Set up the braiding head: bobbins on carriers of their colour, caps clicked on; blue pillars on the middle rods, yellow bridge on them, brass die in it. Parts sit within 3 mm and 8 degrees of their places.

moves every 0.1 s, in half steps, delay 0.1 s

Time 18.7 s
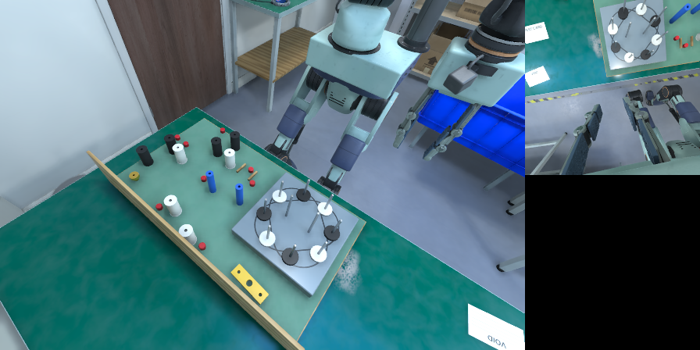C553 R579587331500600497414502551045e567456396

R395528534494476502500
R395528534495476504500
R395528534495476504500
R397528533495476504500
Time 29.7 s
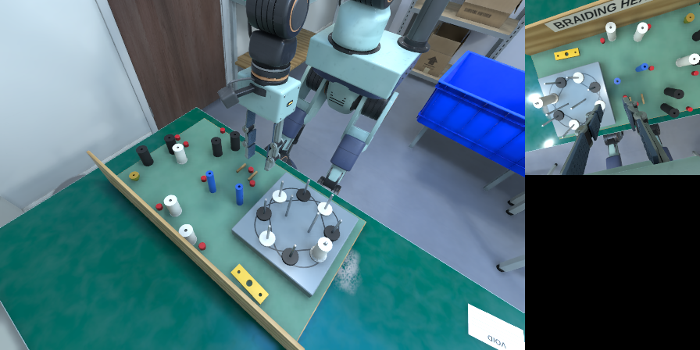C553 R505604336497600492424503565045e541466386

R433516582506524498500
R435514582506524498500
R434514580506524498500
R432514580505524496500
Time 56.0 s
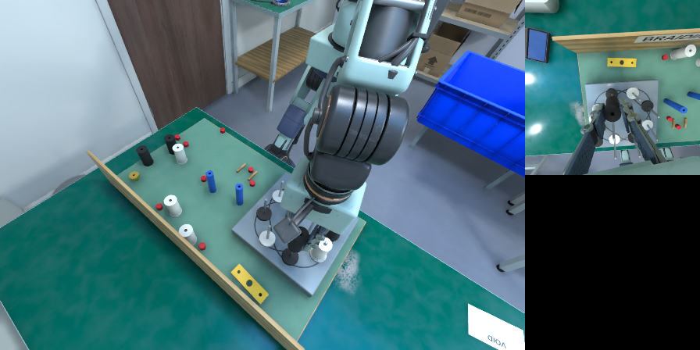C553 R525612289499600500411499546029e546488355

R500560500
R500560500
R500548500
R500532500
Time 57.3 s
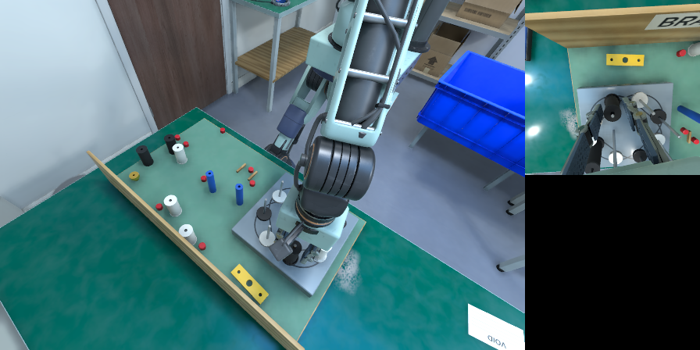C553 R525627289499600500411499546044e544497349

R500484500
R500464500
R498436501
R496414501
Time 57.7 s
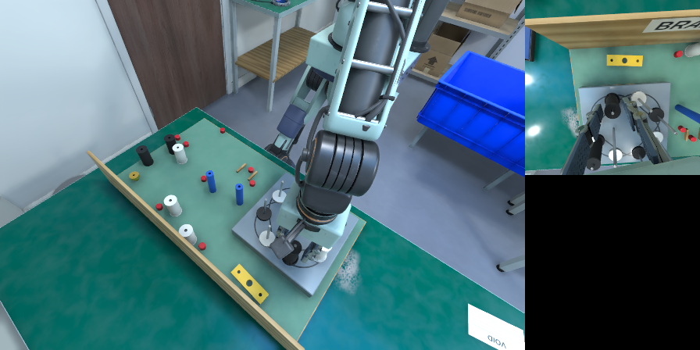C553 R525623289498600500411498546044e545494351

R484404503
R467412507
R437440513501506497500
R413476517501512497500
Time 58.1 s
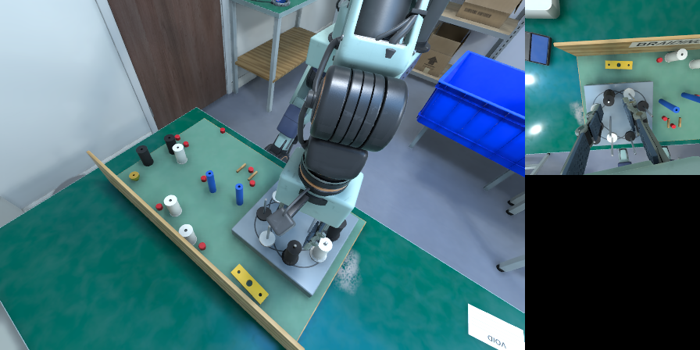C553 R519603290498600500411499546044e544484359

R401508519499512498500
R403526521500510500500
R403534521500510500500
R401536519500510500500
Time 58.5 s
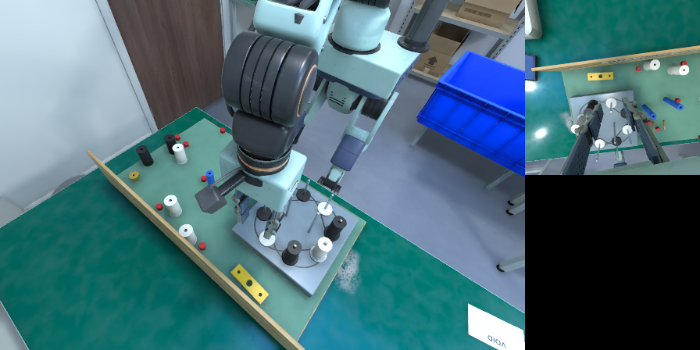C553 R502603294500600500415500553044e536488360

R401536519500510500500
R403536520500510500500
R405536518498510501500
R409536519498510501500
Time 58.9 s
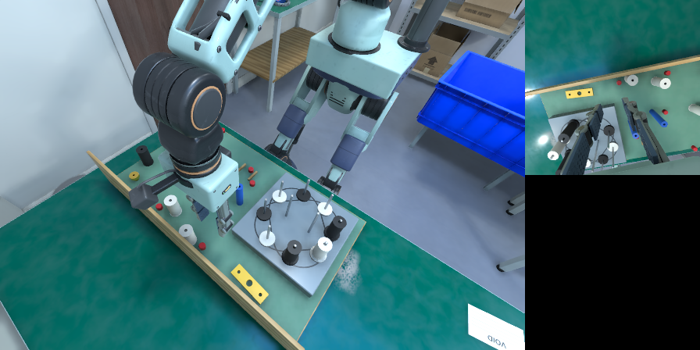C553 R478612298501600501420500560044e521501360

R432540513
R460542507500504500500
R484536503
R494524502
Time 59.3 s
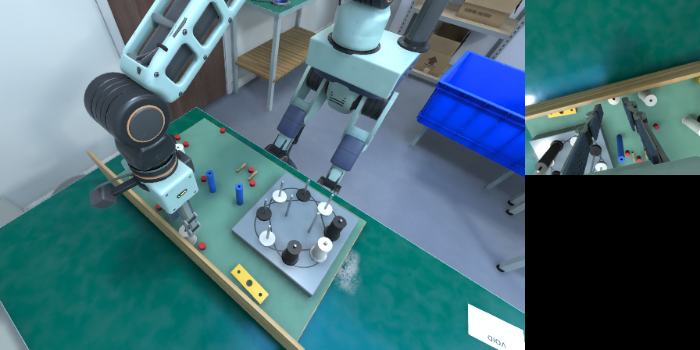C553 R465621301502600500423501564044e515511359

R500512500499500503500
hold
hold
hold
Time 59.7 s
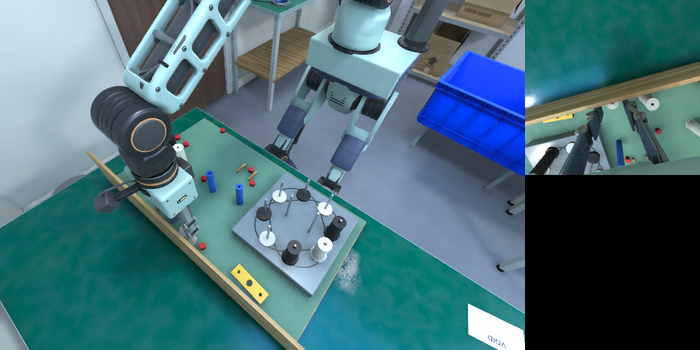C553 R465623301501600500423501564044e515511359

R500510500
R500524500
R500540500
R500546500
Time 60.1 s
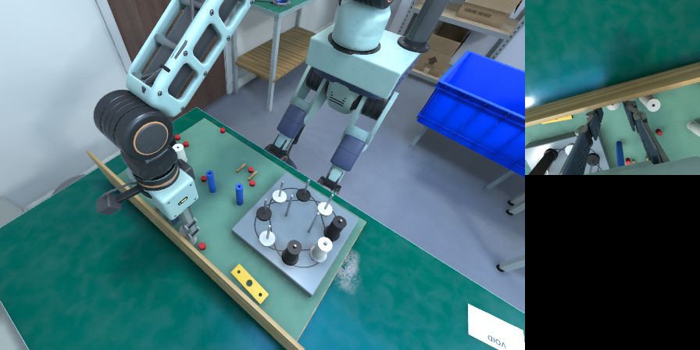C553 R465625301500600500423500564044e515513359

R500542500
R499532498
R500522500
R500514500
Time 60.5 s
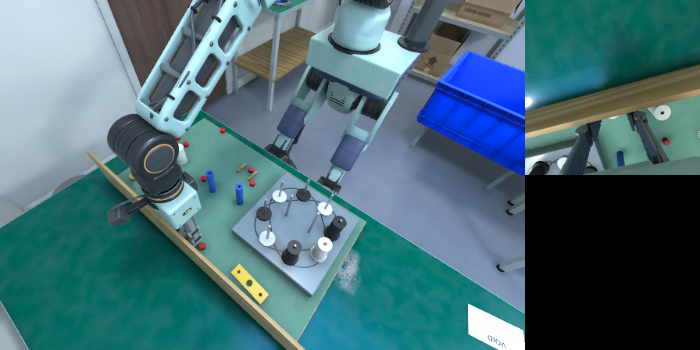C553 R465635301501600500423500564044e514519357

R500506500
hold
hold
R500500500500500500460
R500500500500500500460
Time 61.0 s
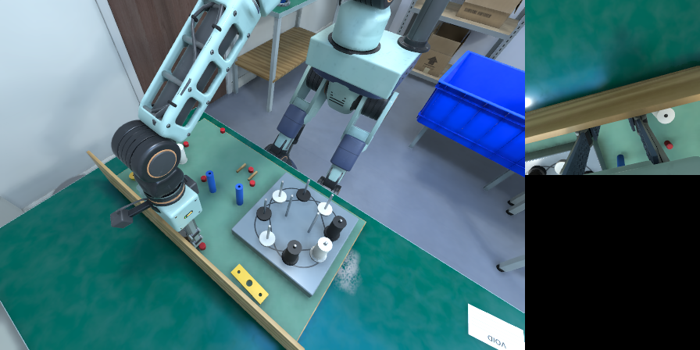C553 R465636301500600500423500564044e513520357

R500500500500500500460
R500500500500500500462
hold
hold
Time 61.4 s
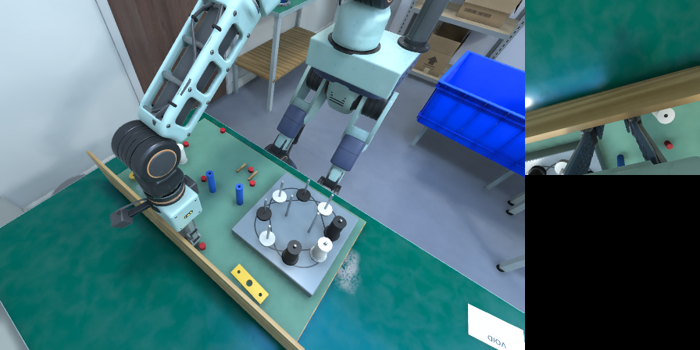C553 R465636301500600500423500564030e513520357

R500496500
R500482500
R500462500
R504434501
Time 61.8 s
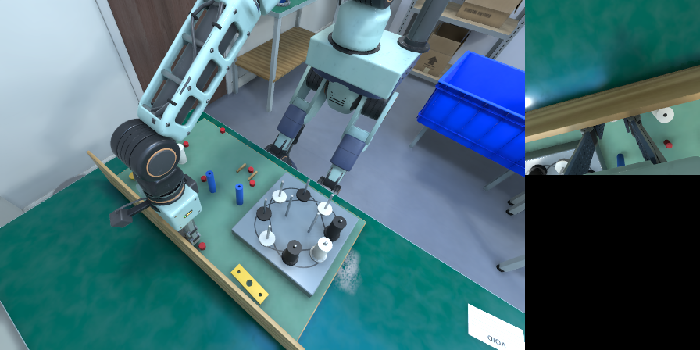C553 R465635301500600500423500564030e514518357

R511410502
R532402506502498499500
R551410512502494499500e531414528
R574430517502488499500e538414529
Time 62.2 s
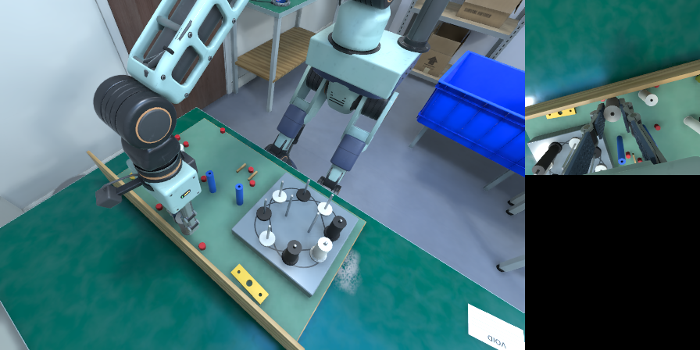C553 R468617302500600500423500563030e518505360

R587450521499482498500
R598468521501482497500
R603476522502484499500
R605482521502484499500
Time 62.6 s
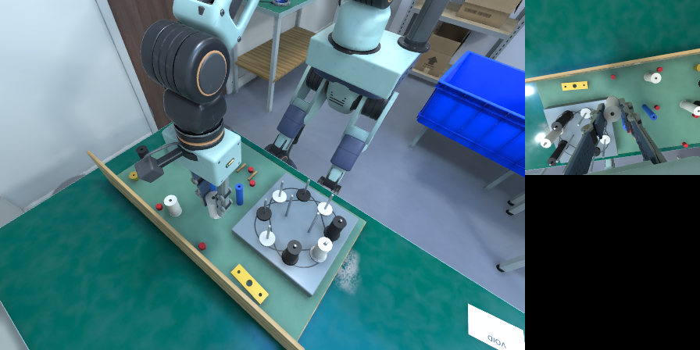C553 R486606306500600499416500554030e527487367

R603482524502482499500
R601482524501484497500
R603482524501484497500
R603482524502484499500
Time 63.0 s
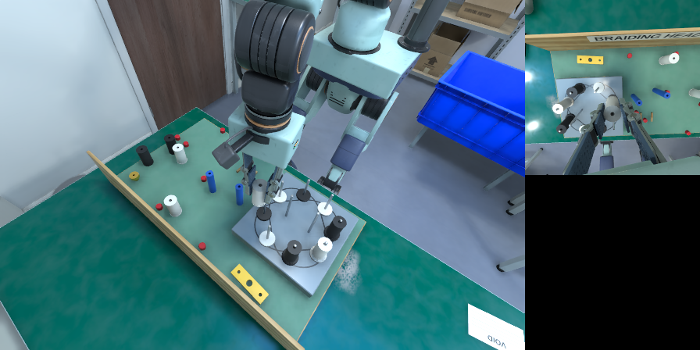C553 R509602311500600500410500543030e538476372

R605482521500484500500
R605482521499484498500
R601484522501484497500
R599496523501482497500
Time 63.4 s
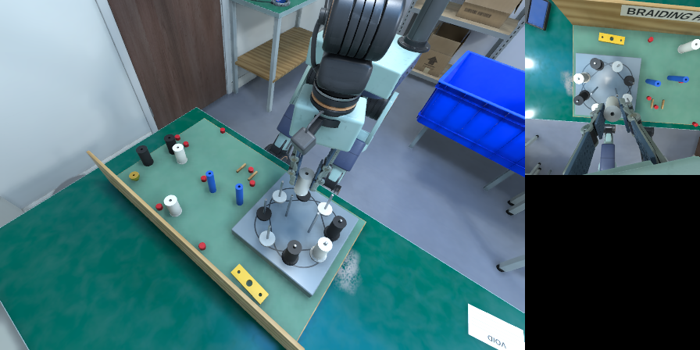C553 R531598316500600499405500532030e549467377

R589514520502484499500
R559534511
R527546504
R507540502499500498500
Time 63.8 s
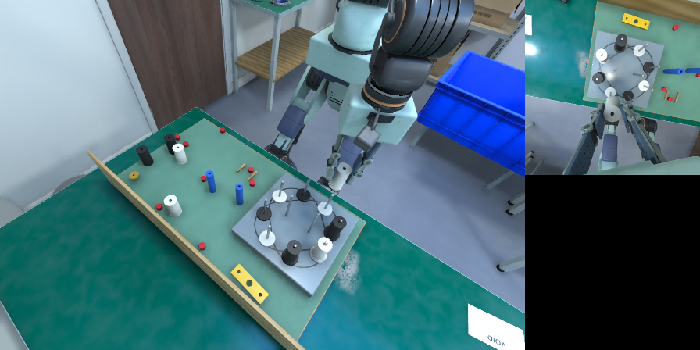C553 R549600320499600500402499522030e556465378

R501526502
R498514501
R500508500
R500504500
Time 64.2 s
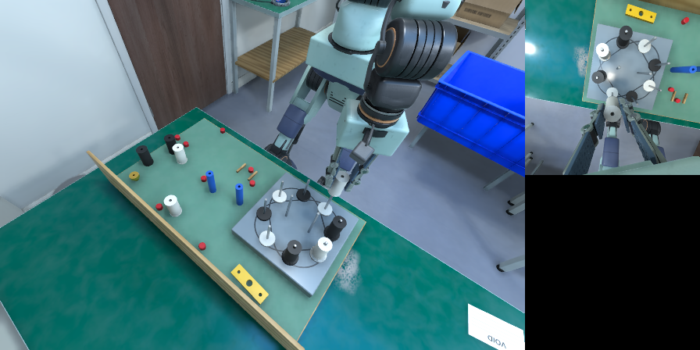C553 R550607320500600500402500522030e555468374

hold
hold
hold
R499506498
R499514498
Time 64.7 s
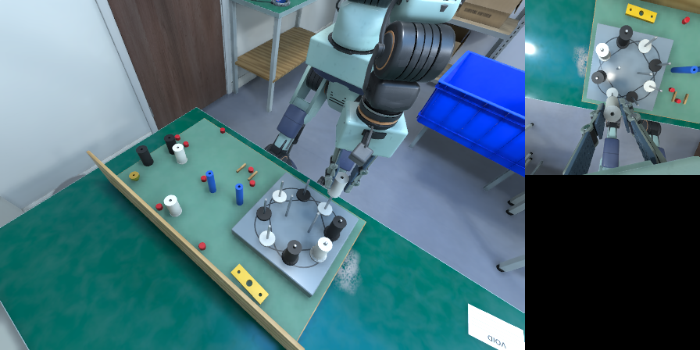C553 R550608320500600500402500522030e555468374

R500518500
R500522500
R500538500
R500556500
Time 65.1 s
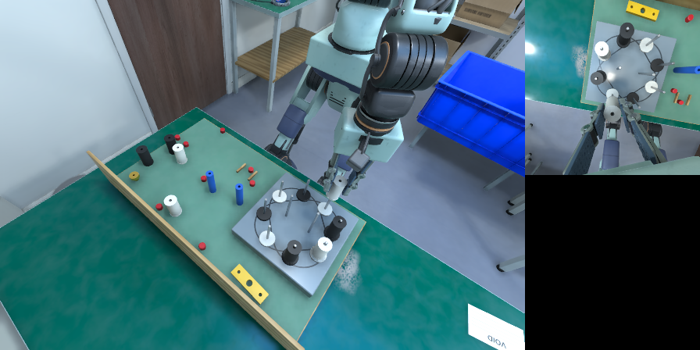C553 R550611320500600500402500522030e554470371

R500560500
R500556500
R500542500
R500526500
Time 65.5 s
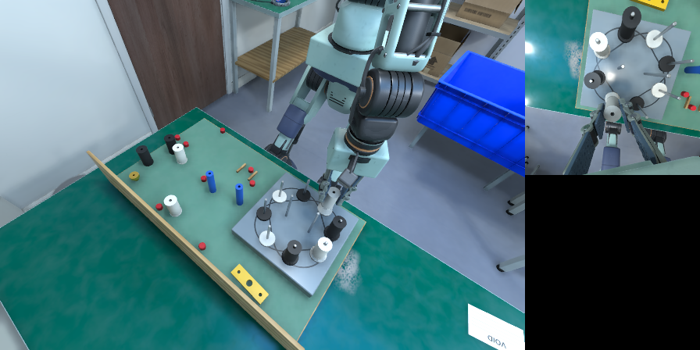C553 R550625320500600500402500522030e553478361

R500510500
hold
hold
R500502500502500499515
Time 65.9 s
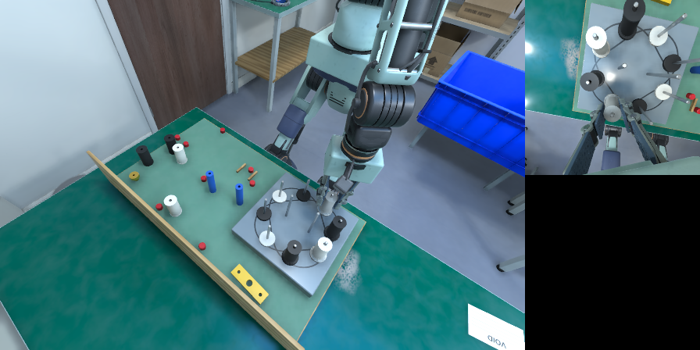C553 R550627320500600500402500522030e552479361

hold
hold
hold
R500490500
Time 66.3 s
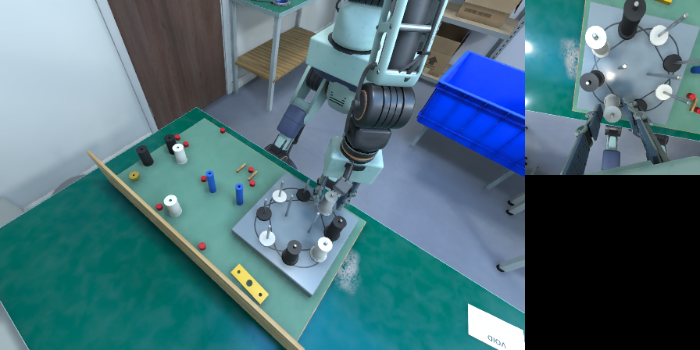C553 R550627320501600501402500522045e552480360

R500472500
R500446500
R497416499
R485400499
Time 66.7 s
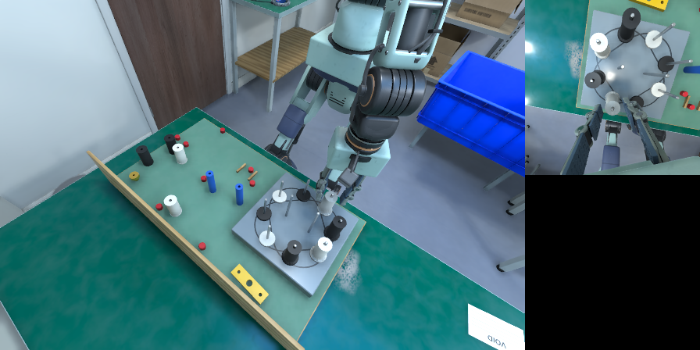C553 R550619320501600501402500522045e553476364

R468400500
R443420501499506503500
R415446500495516504500
R399474501494522502500
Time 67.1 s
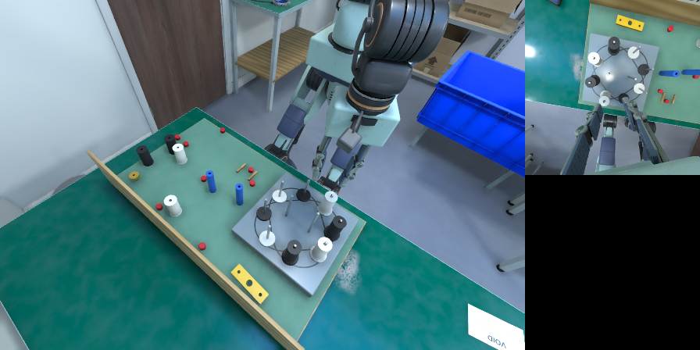C553 R538599320499600498404499527045e552465380

R391496502494522502500
R388508500495520504500
R388510500493520504500
R390510500493520504500
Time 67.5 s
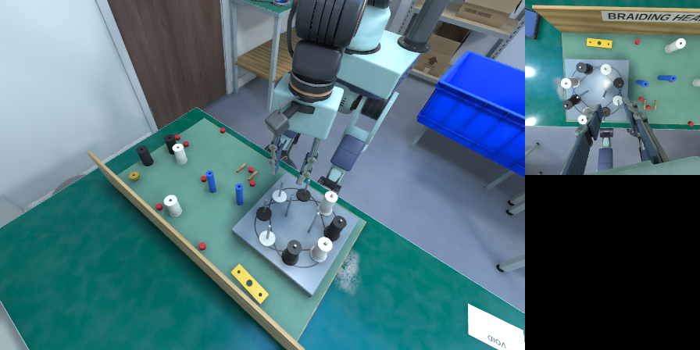C553 R518599320497600495408499540045e546467381

R388510500493520504500
R388510500495520504500
R391510502493520504500
R391510502494520506500
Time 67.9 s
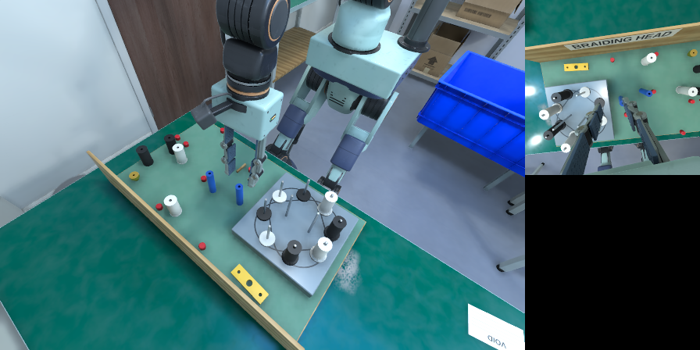C553 R494601320494599492416500554045e536471379

R391510502494520506500
R390512500493520504500
R390514500493520504500
R397528502493518504500
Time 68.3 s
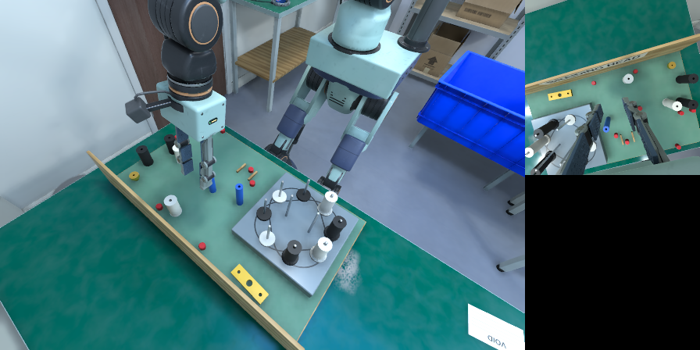C553 R470603320490599488425500566045e526478378

R415554500495516504500
R441570499497512503500
R468572500
R487560500
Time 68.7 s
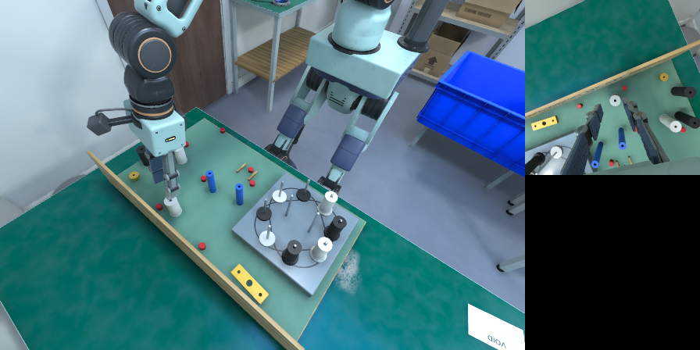C553 R453615320487598487432501573045e515490375

R499540498
R502520499
R502508499
hold
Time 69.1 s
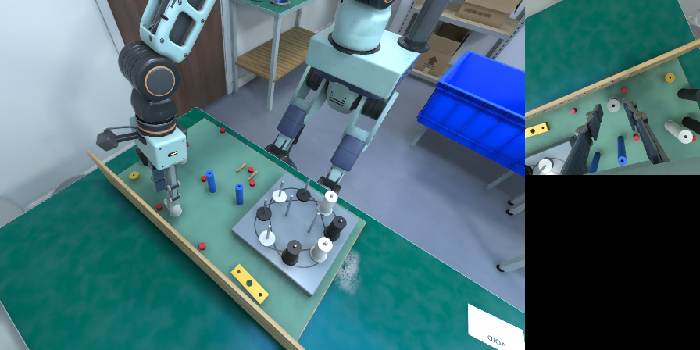C553 R453623320486598487432500573045e512496373

hold
hold
hold
R501512502
R501526502
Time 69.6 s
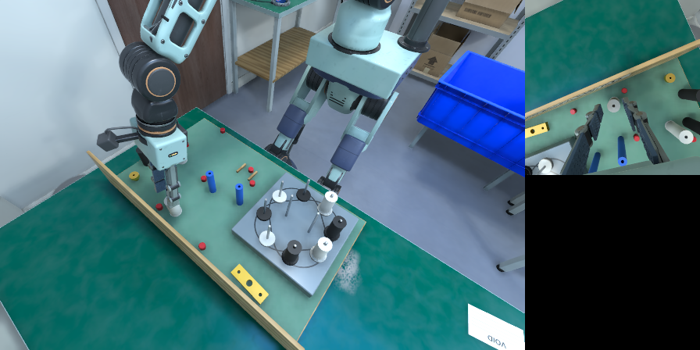C553 R453623320486598487432500573045e512496373

R501540502
R500548500
R500544500
R500534500
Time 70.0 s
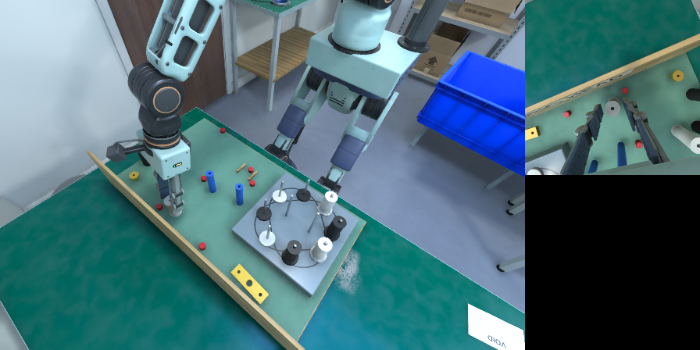C553 R453633321486598487432500573045e510502371

R500522500
R500514500
R500506500
hold
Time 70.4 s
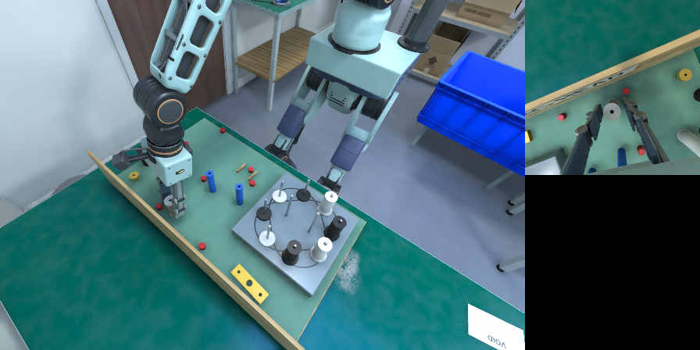C553 R453636320486598487432500573045e509505370

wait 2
R500500500500500500460
R500500500500500500460
R500500500500500500460
R500500500500500500463
